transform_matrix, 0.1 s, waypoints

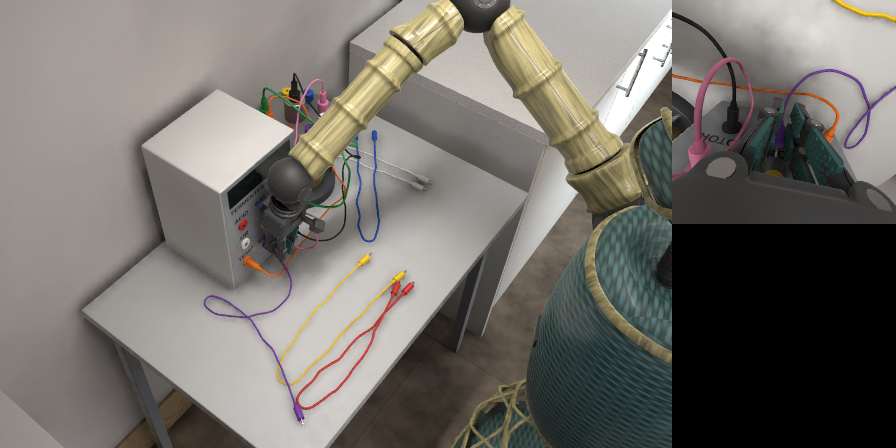R 750 -70 78, 16 -5 -99, 31 95 0, 12. Base. Camera 357 805 1283, 19 -62 -76, -95 -31 2
matrix: -0.936 0.315 0.156 0.750 0.311 0.949 -0.048 -0.070 -0.163 0.004 -0.987 0.078; gripper: 0.012
base: 0.000 0.000 0.000

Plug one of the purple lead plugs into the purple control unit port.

matrix: -0.940 0.314 0.129 0.755 0.312 0.949 -0.041 -0.072 -0.136 0.002 -0.991 0.080; gripper: 0.000
base: 0.000 0.000 0.001
